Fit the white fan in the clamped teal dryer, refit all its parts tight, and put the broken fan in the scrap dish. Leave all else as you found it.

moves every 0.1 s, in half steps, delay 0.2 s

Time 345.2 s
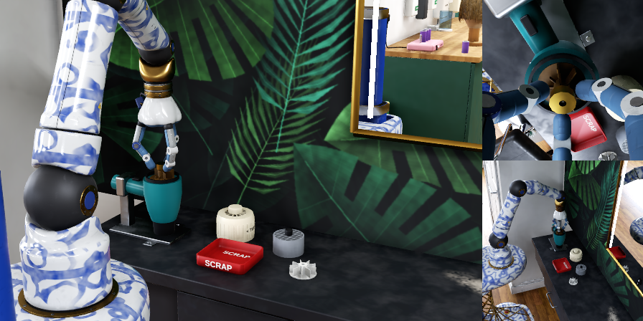C517 R452611615500600500600500498029t500478647i520511647m480511646e439514542

R500500500500558500500t500506499i494497499m504498500
R500500500500532500500t500506500
Rt500499500i496498500m504498500
R500500500500504500500t500499500i501500500m504498500
Rt500502499i499500499m500501500
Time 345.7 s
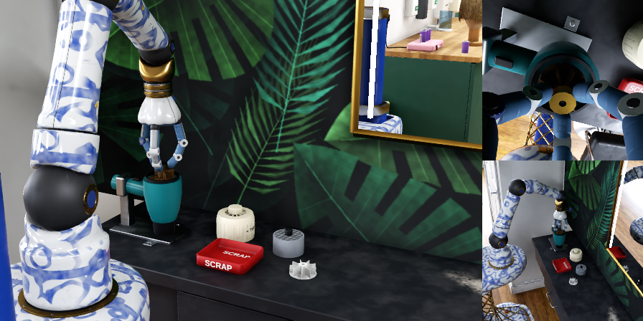C517 R452611615500600500578500437022t500481647i517510647m483510646e437514543

Rt500507498i494497497m505497498
R500500500500494500500t500509497i491495496m507496496
R502500499500472500500t500508497i489494495m509495495
R502498499500446500500t500508497m509495495
R499498498500420500500
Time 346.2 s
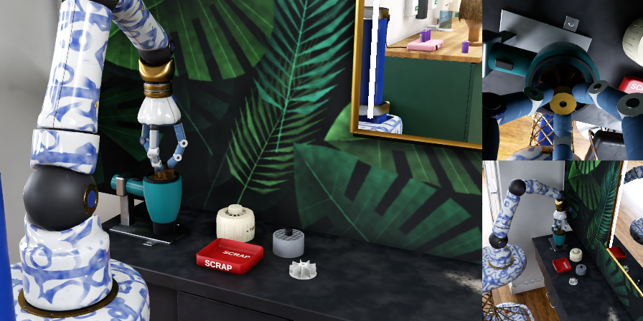C517 R452611615500600500577500436020t500482647i516509646m484509647e437514543

R499498498500402500500t500509496i489493495m510495495
R500498500499396498500t500510495i488492493m512494494
R500498500499396498500t500511495i486491493m513493493
R500498500499396498500
R502498499500394500500i487491493
